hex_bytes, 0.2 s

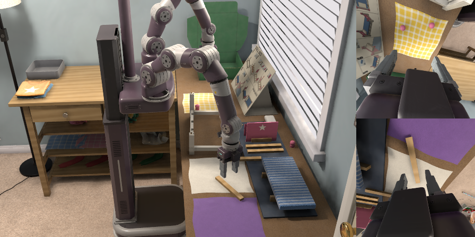R 190 1021 1315, 0 100 0, -85 0 -53, 50. L 149 882 2097, 0 100 -1, -100 0 -9, 94. Base. Camera 1876, -1 50 86, 100 2 0

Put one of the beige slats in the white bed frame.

7FB803813800800800788800800800800800800000800800800
